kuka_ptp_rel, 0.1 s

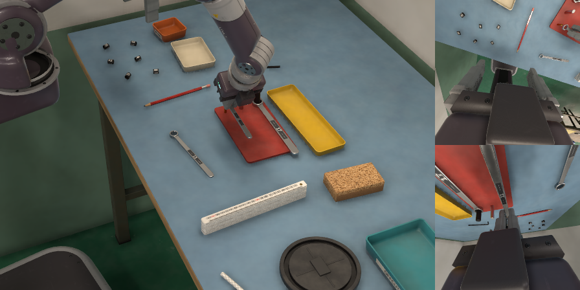R joints 13 54 39 61 51 40 45, 510 -179 70, 9 49 -87, -98 20 1, 8. L joints -24 30 11 107 0 32 24, 413 35 237, 0 0 -100, 0 -100 0, 94. Torso joints 817. Camera -220 -1220 1069, 42 62 -66, 83 -55 1

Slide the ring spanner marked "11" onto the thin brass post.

R: PTP_REL {A1 -0.24, A2 0.58, A3 -0.35, A4 -0.47, A5 -0.10, A6 0.06, A7 0.41}
R: GRIP(0.0)
